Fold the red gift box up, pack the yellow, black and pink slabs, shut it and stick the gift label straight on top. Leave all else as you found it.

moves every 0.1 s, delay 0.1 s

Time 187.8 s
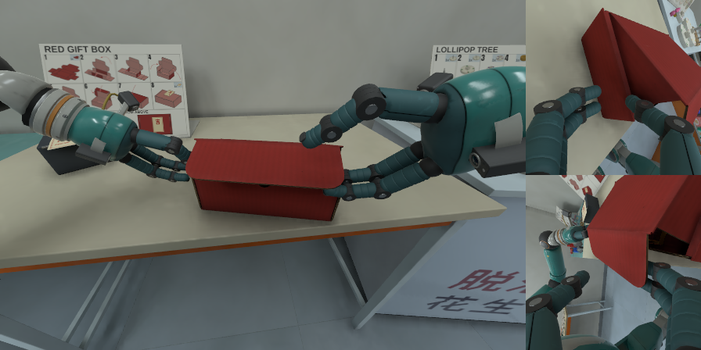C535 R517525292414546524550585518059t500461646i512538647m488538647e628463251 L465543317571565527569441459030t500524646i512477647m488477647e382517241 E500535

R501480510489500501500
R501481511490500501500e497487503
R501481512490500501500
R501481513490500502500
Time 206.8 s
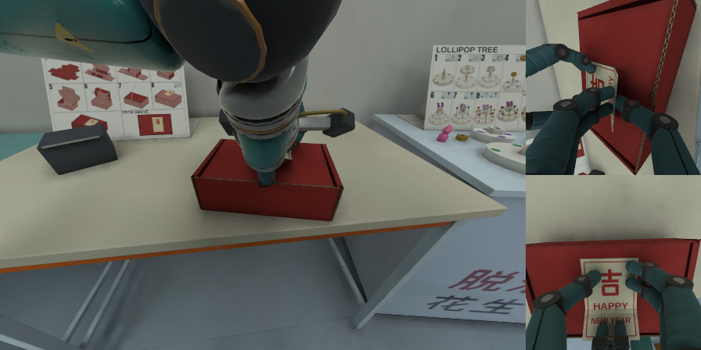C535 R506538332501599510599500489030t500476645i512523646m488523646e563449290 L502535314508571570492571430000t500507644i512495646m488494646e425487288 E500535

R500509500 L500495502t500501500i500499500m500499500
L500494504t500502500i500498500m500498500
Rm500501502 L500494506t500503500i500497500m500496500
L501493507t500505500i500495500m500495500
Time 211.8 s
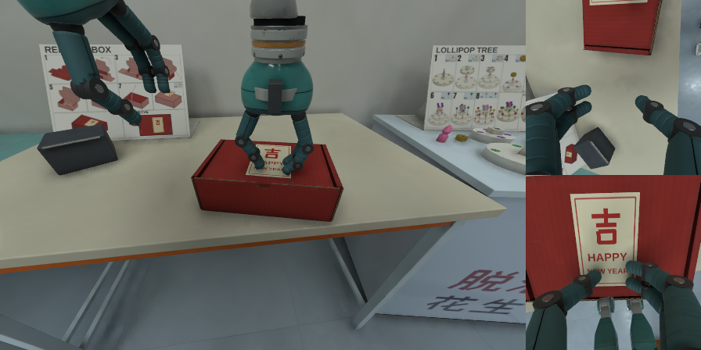C535 R504539313501599511599500489030t500476646i512523646m488523646e566444288 L457513317504593538490538408055t500536646i512465647m488465647e384466270 E500535

hold
hold
R500497500t500490500i500508500m500510501
R501488500t500481499i500515500m500519501
R505476500t500485499
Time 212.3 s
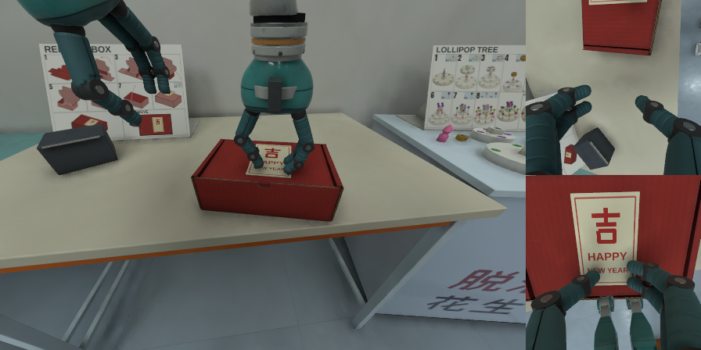C535 R504538313501599510599500489039t500471646i512527647m488527647e566443288 L457513317504593537490538408055t500536646i512465647m488465647e385466270 E500535

R511468499t500493500m500508500
R519466497m500501499
R528469497
R539474496m500499500
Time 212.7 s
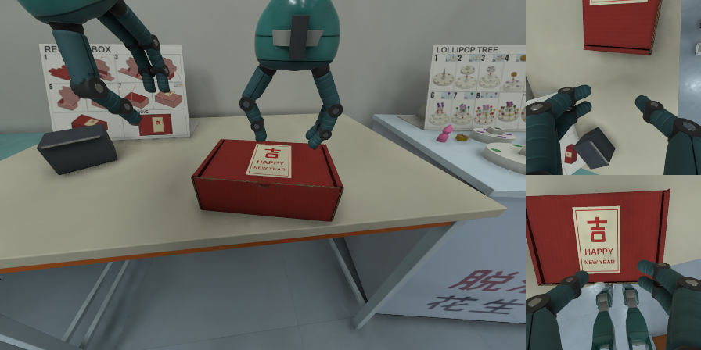C535 R510524313501599511599500489061t500460646i512538646m488539647e573436285 L457513317504593538490538408055t500536646i512465647m488465647e385466270 E500535

R547480495e542485480
R551483495e544488476
R551484495e544492474
R551483495e543495471 L500499500
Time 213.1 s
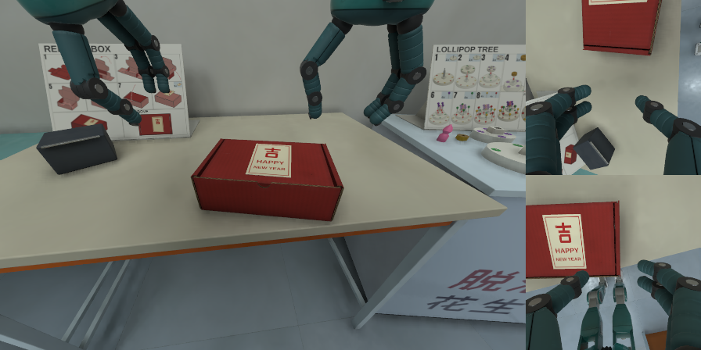C535 R528516311501599511599500489060t500460646i512538646m488538647e590430276 L457513317504593537490538408055t500536646i512465647m488465647e384466270 E500535

R548487494e538498472
R530490497
R511498499 L500501500
hold
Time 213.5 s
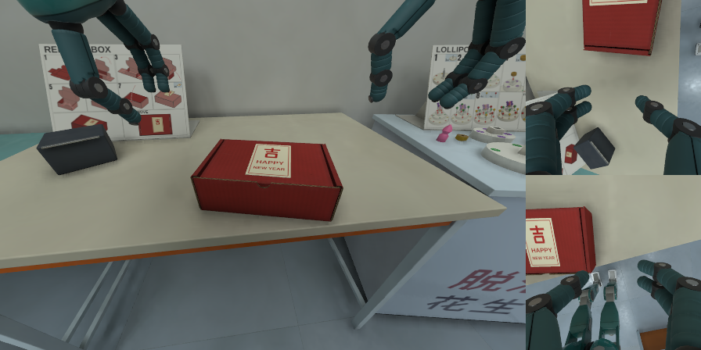C535 R546510309501599511599500489060t500460646i512538646m488538647e606428265 L457512317504593537490538408055t500536646i512465647m488465647e384466270 E500535

hold
hold
hold
hold
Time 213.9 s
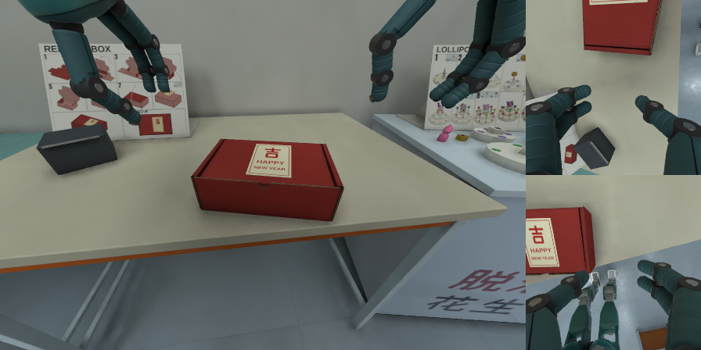C535 R546510309501599510599500489060t500460646i512538646m488538647e606428265 L457512317504593537490538408055t500536646i512465647m488465647e384466270 E500535

hold
hold
hold
hold
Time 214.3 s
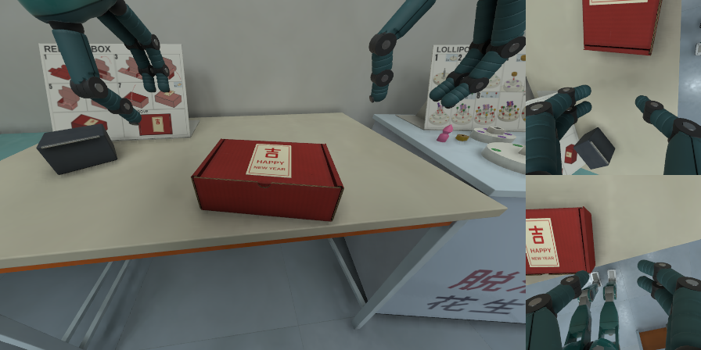C535 R546510309501599510599500489060t500460646i512538646m488538647e606428265 L457512317504593537490538408055t500536646i512465647m488465647e385466270 E500535

hold
hold
hold
hold
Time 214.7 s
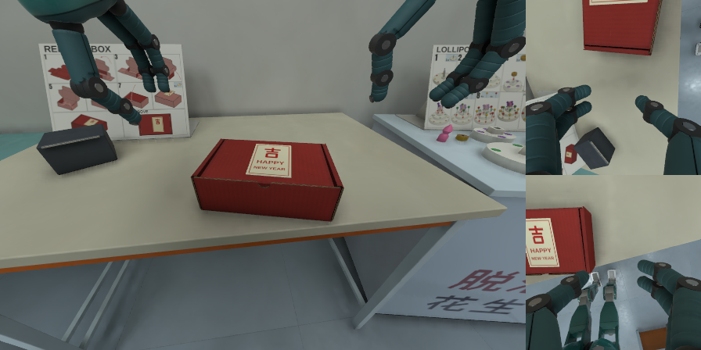C535 R546510309501599510599500489060t500460646i512538646m488538647e606428265 L457512317504593537490538408055t500536646i512465647m488465647e385466270 E500535

done
